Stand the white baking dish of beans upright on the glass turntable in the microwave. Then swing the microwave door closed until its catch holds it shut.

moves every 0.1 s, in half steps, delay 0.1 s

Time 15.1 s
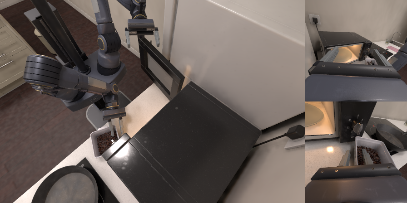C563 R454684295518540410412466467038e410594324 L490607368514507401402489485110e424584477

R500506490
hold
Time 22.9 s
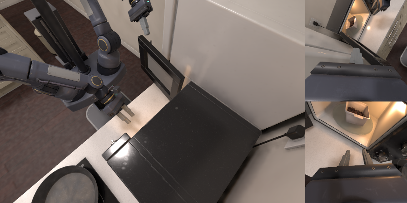C563 R469666310563563455475462411038e377578324 L494617400532559426430567523000e403588474

R382514484505496534500 L542528554535516477500
R394512486505494530500 L539534541535520481500
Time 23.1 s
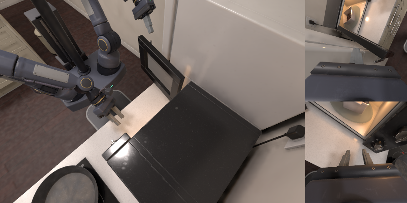C563 R457668308555571457481460410038e367576327 L498619406534565432437570535000e405587474

R414510489503496524500 L531542527533522483500
R442506492501498516500 L523548515531526485500
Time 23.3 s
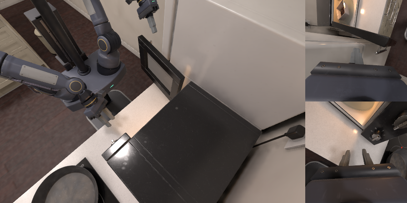C563 R444669307548578459488460409038e355575331 L503625410533572439448568552000e410585473

R466504495502498508500 L516554503528528489500
L510558490528532491500
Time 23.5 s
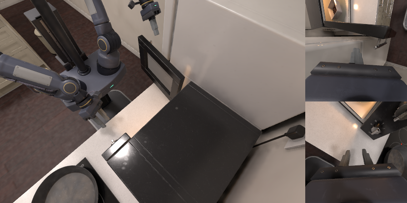C563 R441670306546579459489459409038e354575331 L505629411531576442454565561000e412584473

R496500500500500502500 L505552484522528493500
L501538484514520494500
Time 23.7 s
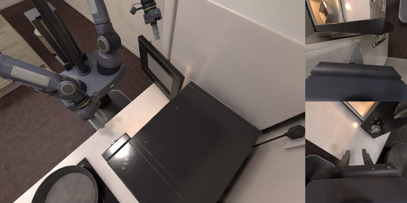C563 R440670306545580460490460409038e352575332 L506636409526581447466559573000e419582472

L498520490508512498500
hold
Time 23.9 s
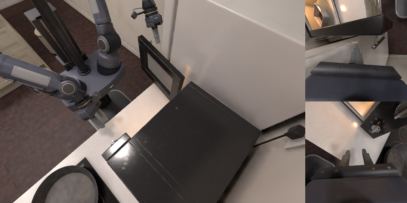C563 R440670306545580460490460409038e352575332 L506638408525582449469557576000e420581471

hold
hold
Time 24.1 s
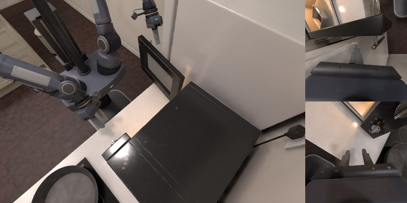C563 R440670306545580460490460409038e352575332 L506639408524583449470556577000e421581471

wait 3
L496498500
hold
hold
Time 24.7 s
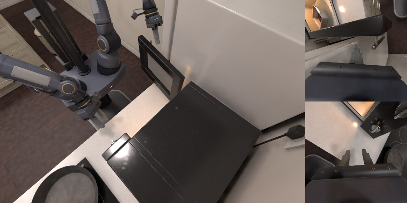C563 R440670306545580460490460409038e352575332 L506639408524582449470556577000e421581471

hold
L490500494
L478500487
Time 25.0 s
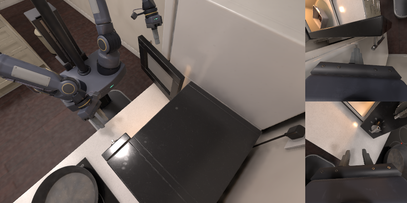C563 R440670306545580460490460409038e352575332 L505639408524583449470556577000e421581471

L461498477500502498500
L445498466500504498500
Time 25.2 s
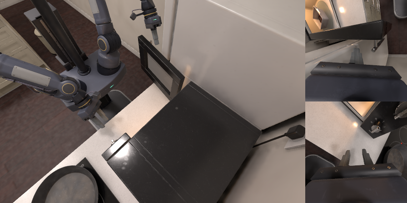C563 R440670306545580460490460409038e352575332 L503639406524583449470556577000e418582472

L432500452502510500500
L426500441502518500500
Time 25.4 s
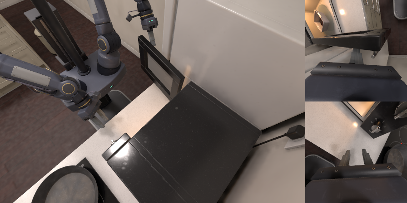C563 R440670306545580460490460409038e352575332 L498639403524582449471557577000e417583473

L420498427504522498500
L423498419502522498500
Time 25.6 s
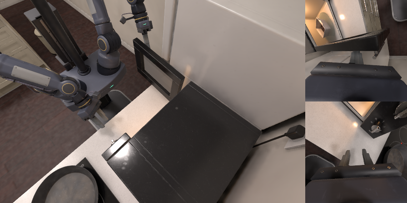C563 R440670306545580460490460409038e352575332 L489639395520583448478555580000e416584474

L427500411502520498500
L433500406502518500500
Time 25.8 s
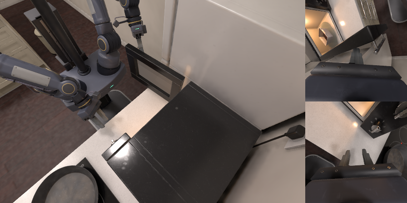C563 R440670306545580460490460409038e352575332 L481639386517583448485555582000e419583474

L445498404502516498500
L454498398500514498500
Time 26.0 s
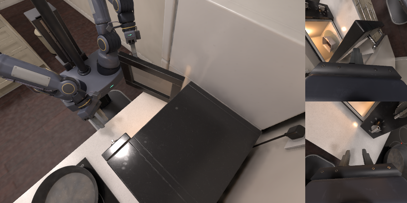C563 R440670306545580460490460409038e352575332 L474639376515584448490553584000e424580471

L464498393500510498500
L474498391500508498500
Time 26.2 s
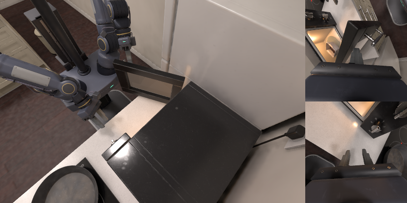C563 R440670306545580460490460409038e352575332 L470639368513584448493553584000e428579468

L484498387500508498500
L492498388500506498500
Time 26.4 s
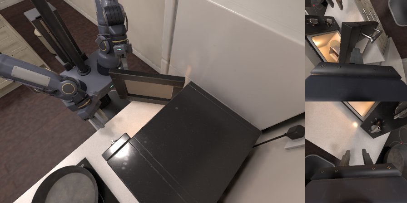C563 R440670306545580460490460409038e352575332 L467639354512585448497552585000e444575457

L502498388498502496500
L512498388498500496500e612516396
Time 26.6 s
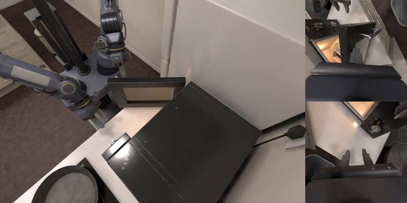C563 R440670306545580460490460409038e352575332 L466639343512585448499552585000e458575447

L522498391498498496500e588520389
L528500397500496496500
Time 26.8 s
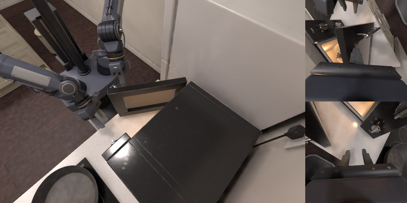C563 R440670306545580460490460409038e352575332 L468639334513585448499552585000e464576441

L537500403500494494500
L541498411498494494500
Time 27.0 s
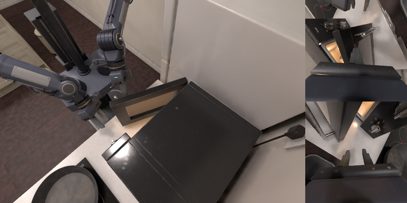C563 R440670306545580460490460409038e352574332 L471639320515585449499552585000e473580424

L543498423498494496500
L540498437500494496500
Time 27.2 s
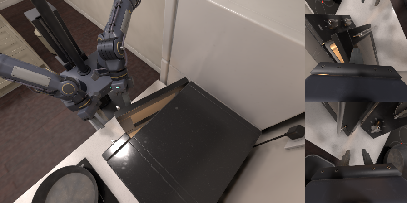C563 R440670306545580460490460409038e352574332 L475639311518584449498552585000e476583416

L536498453500494496500
L529498463498494496500
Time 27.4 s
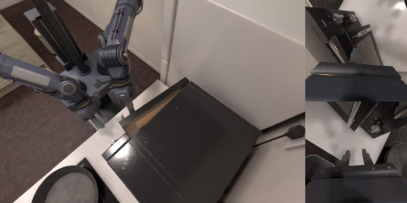C563 R440670306545580460490460409038e352574332 L479639304519584450497552586000e477585411

L525498473498496498500
L521498475
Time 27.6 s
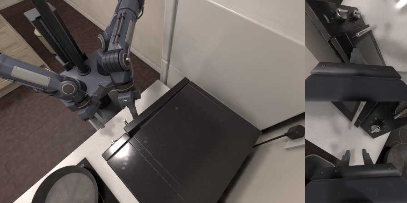C563 R440670306545580460490460409038e352574332 L482639301521584450495552585000e477586408

R500500498 L523498475498498498500
L525498475
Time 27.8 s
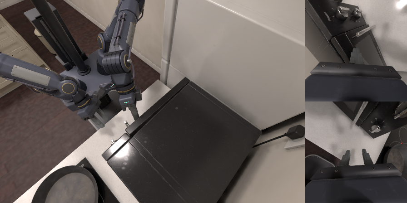C563 R440669307545580460490459409038e352574332 L483639300521585451494551586000e477587406

L519498479
hold
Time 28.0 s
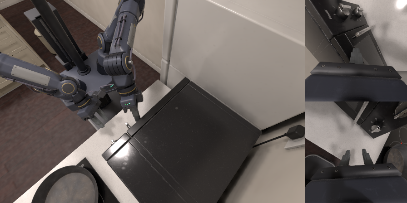C563 R440669307545580460490459409038e352574332 L484639300521585452494550586000e477587405

hold
L510496488
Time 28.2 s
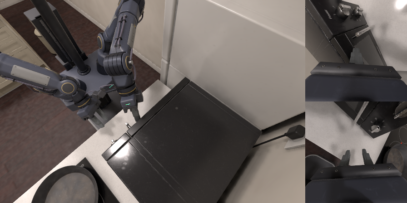C563 R440669307545580460490459409038e352574332 L484639300521585452494550586000e477587405

L500492500494500496540e502496514
L483484521494500496540
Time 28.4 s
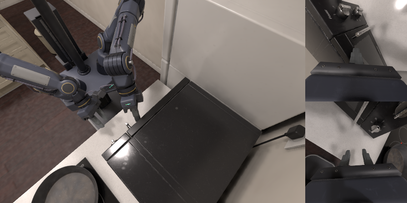C563 R440669307545580460490459409038e352574332 L484639300521585452494550586000e477587405

L466476549496500498540
L451472576498500498540
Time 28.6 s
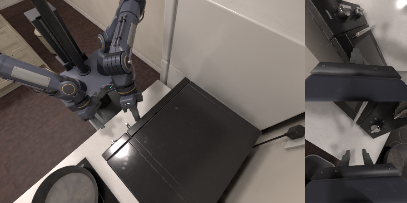C563 R440670305545580460490460409038e353574332 L482637302522584451494552586000e476584411

R496498506 L451470586498500500540
L455468590498500500540
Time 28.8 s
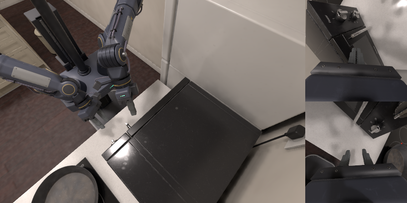C563 R440670306545580460490460409038e352574332 L477634310523584450494552585017e473580419

L459470591500500500540
L463472585502502500540
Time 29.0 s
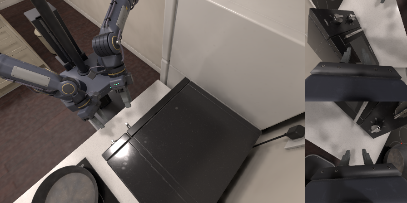C563 R440670306545580460490460409038e352574332 L473631319523583449494553585046e468577429

L467476573502502500540
L478482553502500500540
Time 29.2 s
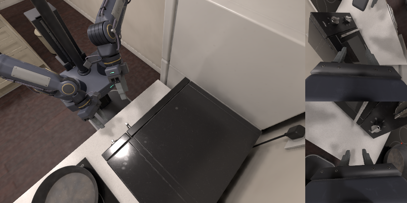C563 R440670306545580460490460409038e352574332 L470629326523583449495553585068e466576433

R498498502 L485488535502500500528
L493494518
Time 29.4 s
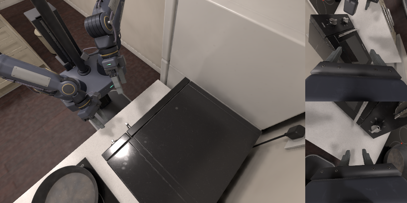C563 R440670306545580460490460409038e352574332 L467627333523584450495552585104e461575440

hold
L498498502
